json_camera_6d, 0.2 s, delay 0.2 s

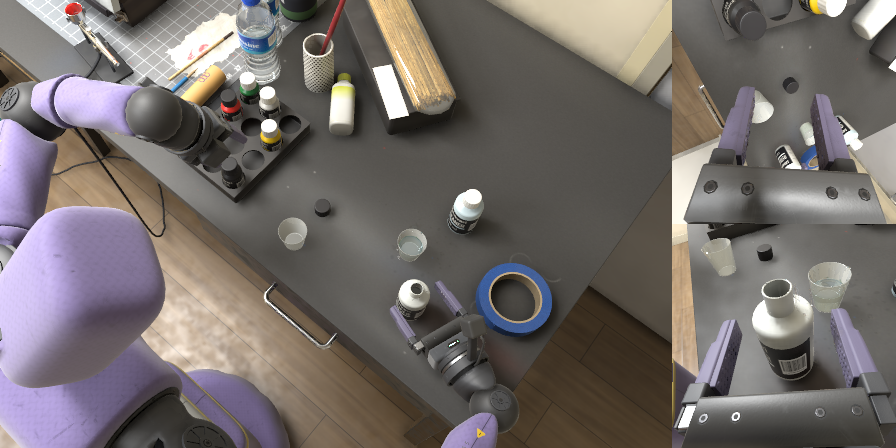R 122 115 884, -49 -73 48, 87 -45 21, 68. L -159 -109 874, 30 11 95, 74 -65 -16, 42. Camera 920, 0 -41 -91
{"right": {"position": [0.122, 0.115, 0.884], "rotation": [-0.065, -0.524, -0.849, 0.870, -0.446, 0.209], "gripper": 0.068}, "left": {"position": [-0.159, -0.109, 0.874], "rotation": [-0.597, -0.754, 0.274, 0.744, -0.648, -0.162], "gripper": 0.042}}

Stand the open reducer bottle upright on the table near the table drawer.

{"right": {"position": [0.138, 0.114, 0.814], "rotation": [-0.065, -0.523, -0.850, 0.870, -0.448, 0.208], "gripper": 0.068}, "left": {"position": [-0.160, -0.109, 0.874], "rotation": [-0.597, -0.754, 0.275, 0.744, -0.648, -0.162], "gripper": 0.042}}
